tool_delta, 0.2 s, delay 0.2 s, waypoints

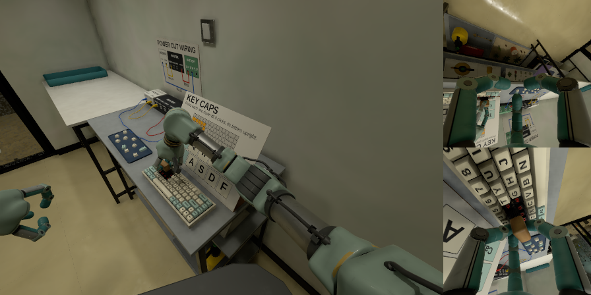R -212 470 520, -37 89 26, -92 -40 4, 14, tips 0 -13 144, 22 11 146, -7 -4 141. L -442 400 259, -11 84 54, -98 1 -21, 25, tips 0 21 133, 18 -10 133, -17 -10 133. Base. Camera 535, 0 60 80, 100 0 0

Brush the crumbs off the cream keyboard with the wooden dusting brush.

R494494501500500500486t501510495i471478478m525503484 L500500500500500500501t500500500i500500500m500500500 B500500501
